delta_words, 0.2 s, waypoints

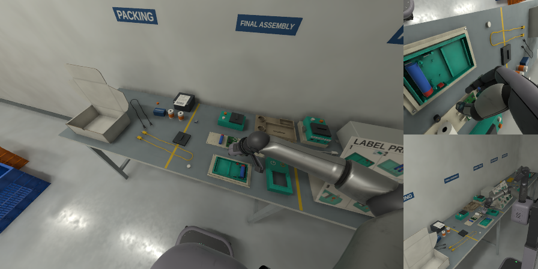R 170 535 325, 44 85 30, -89 37 26, 11, tips 13 23 104, 13 56 105, 6 36 59, -8 34 53. Base. Camera 625, 0 77 64, 100 0 0

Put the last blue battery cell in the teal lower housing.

R left 27 up 1 away 69 tipaway 3 cw 1 tipleft 10 open 1t500501500i500500500m500500502r500499503 B500500500
